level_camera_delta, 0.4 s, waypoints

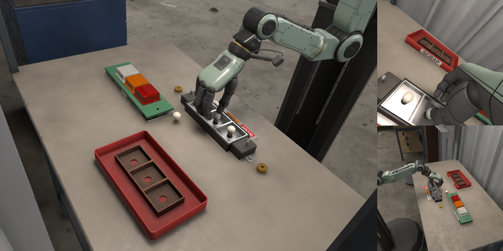R 127 532 688, 1 100 1, -83 1 -56, 25, tips 20 35 149, 31 79 149, 9 79 150, -13 49 80. Base. Camera 597, 7 65 75, 99 -10 0

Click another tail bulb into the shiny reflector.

R513521508499500501503t499498500i500500500m500500500r500500499 B500500500
